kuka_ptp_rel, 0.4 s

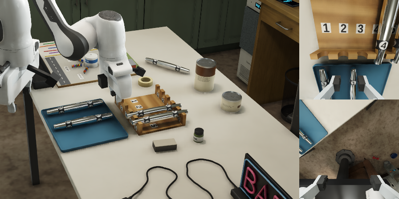R joints 24 10 3 117 -1 53 28, 576 -94 258, 0 0 -100, 0 -100 0, 80. L joints -5 42 13 97 -15 38 51, 745 276 81, 8 0 -100, 57 -82 5, 31. Camera 1062 -1130 924, -12 85 -51, 98 17 5

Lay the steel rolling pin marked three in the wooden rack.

L: PTP_REL {A1 -0.53, A2 -10.62, A3 0.26, A4 19.35, A5 0.81, A6 -6.60, A7 2.66}
